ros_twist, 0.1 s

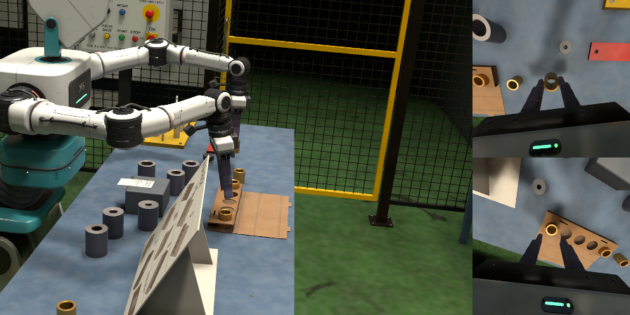R 584 -85 116, 17 5 -98, -26 97 0, 47. L 571 383 104, 1 0 -100, -16 99 0, 39. Base. Camera 672 -1756 825, -4 94 -34, 99 7 8

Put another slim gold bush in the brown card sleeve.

right_twist: {linear: {x: -0.006, y: -0.011, z: 0.248}, angular: {x: 0.00, y: -0.01, z: -0.08}}
right_gripper: {position: 0.047}
left_twist: {linear: {x: 0.011, y: -0.210, z: 0.056}, angular: {x: 0.03, y: 0.02, z: -0.12}}
left_gripper: {position: 0.028}
cmd_vel: {linear: {x: 0.000, y: 0.000}, angular: {z: 0.00}}
